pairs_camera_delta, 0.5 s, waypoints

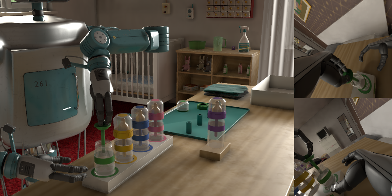R -192 178 930, 75 8 66, 63 19 -75, 73, tips 15 3 124, 21 91 126, 4 90 126. L -123 59 961, 1 97 26, -37 -24 90, 9, tips 15 -33 124, 21 -58 124, 4 -56 125. Base. Camera 1291, -1 -97 -25

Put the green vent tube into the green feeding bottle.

R: position x=+0 y=+0 z=+0 grip=+1 thumb thumb_x=+0 thumb_y=+0 thumb_z=+0 index index_x=+0 index_y=+0 index_z=+0 middle middle_x=+0 middle_y=+0 middle_z=+0 | L: position x=+0 y=+30 z=+9 rotation rx=-0.2 ry=+0.1 rz=+0.0 grip=-9 thumb thumb_x=+0 thumb_y=-5 thumb_z=-1 index index_x=+0 index_y=+2 index_z=+0 middle middle_x=+0 middle_y=+3 middle_z=-1 | base forward=+0 left=+0 turn_left=+0.0
